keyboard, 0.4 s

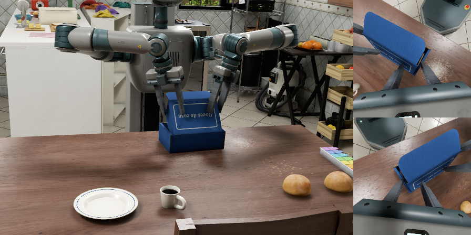R 14 527 1640, 25 97 8, 92 -21 -33, 60. L 172 528 1693, -25 97 -8, 54 21 81, 60. Base. Camera 672, 2 32 95, 100 -5 0

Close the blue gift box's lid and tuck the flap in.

R> a4 f27 w14 x1 L> a5 f27 w14 x1
